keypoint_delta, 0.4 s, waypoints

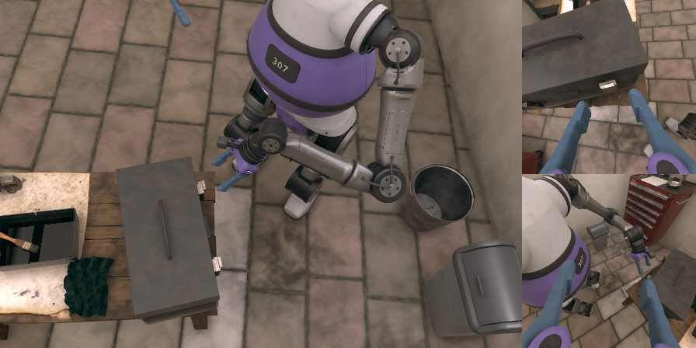R -70 791 818, 68 60 -42, -64 20 -74, 100. L -13 1119 540, -59 79 -14, -24 0 97, 62. Camera 1326, 8 90 44, 100 -9 0

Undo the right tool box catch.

R500500500 L495508499500499500500499500
